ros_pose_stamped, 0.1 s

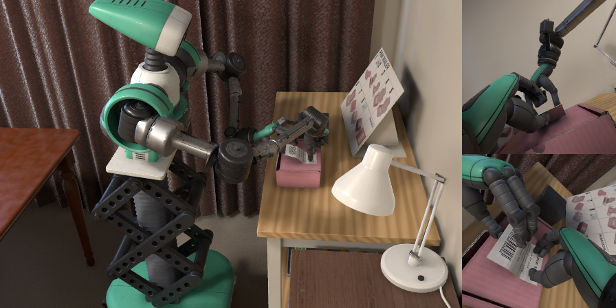R 531 77 880, 1 1 -100, 5 100 1, 29, tips 15 25 124, 24 69 125, 6 69 125, -10 40 66, -21 39 59. L 463 79 908, 86 -28 -44, -45 2 -89, 23, tips 16 -26 124, 23 -64 125, 6 -64 126, -10 -40 66, -22 -39 59. Base. Camera 514 -1415 1798, -15 84 -52, 99 14 -5
right_pose: {position: {x: 0.5306, y: 0.0771, z: 0.8799}, orientation: {x: 0.027, y: 1.000, z: 0.005, w: 0.004}}
right_gripper: {position: 0.0292}
right_thumb: {thumb_x: 0.0147, thumb_y: 0.0245, thumb_z: 0.1243}
right_index: {index_x: 0.0235, index_y: 0.0685, index_z: 0.1251}
right_middle: {middle_x: 0.0061, middle_y: 0.0688, middle_z: 0.1254}
right_ring: {ring_x: -0.0096, ring_y: 0.0404, ring_z: 0.0660}
right_little: {little_x: -0.0212, little_y: 0.0392, little_z: 0.0594}
left_pose: {position: {x: 0.4634, y: 0.0786, z: 0.9082}, orientation: {x: -0.539, y: 0.654, z: -0.448, w: 0.286}}
left_gripper: {position: 0.0233}
left_thumb: {thumb_x: 0.0158, thumb_y: -0.0258, thumb_z: 0.1245}
left_index: {index_x: 0.0234, index_y: -0.0642, index_z: 0.1254}
left_middle: {middle_x: 0.0060, middle_y: -0.0640, middle_z: 0.1256}
left_ring: {ring_x: -0.0097, ring_y: -0.0401, ring_z: 0.0657}
left_little: {little_x: -0.0217, little_y: -0.0393, little_z: 0.0593}
base: {forward: 0.0000, left: 0.0000, turn_left: 0.000}

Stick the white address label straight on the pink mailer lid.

right_pose: {position: {x: 0.5305, y: 0.0759, z: 0.8724}, orientation: {x: 0.027, y: 1.000, z: 0.004, w: 0.001}}
right_gripper: {position: 0.0302}
right_thumb: {thumb_x: 0.0151, thumb_y: 0.0246, thumb_z: 0.1241}
right_index: {index_x: 0.0235, index_y: 0.0687, index_z: 0.1252}
right_middle: {middle_x: 0.0063, middle_y: 0.0702, middle_z: 0.1252}
right_ring: {ring_x: -0.0101, ring_y: 0.0404, ring_z: 0.0661}
right_little: {little_x: -0.0209, little_y: 0.0385, little_z: 0.0594}
left_pose: {position: {x: 0.4644, y: 0.0781, z: 0.9088}, orientation: {x: -0.539, y: 0.654, z: -0.448, w: 0.285}}
left_gripper: {position: 0.0205}
left_thumb: {thumb_x: 0.0147, thumb_y: -0.0281, thumb_z: 0.1243}
left_index: {index_x: 0.0234, index_y: -0.0637, index_z: 0.1254}
left_middle: {middle_x: 0.0060, middle_y: -0.0636, middle_z: 0.1256}
left_ring: {ring_x: -0.0097, ring_y: -0.0402, ring_z: 0.0658}
left_little: {little_x: -0.0214, little_y: -0.0391, little_z: 0.0590}
base: {forward: 0.0000, left: -0.0002, turn_left: 0.000}
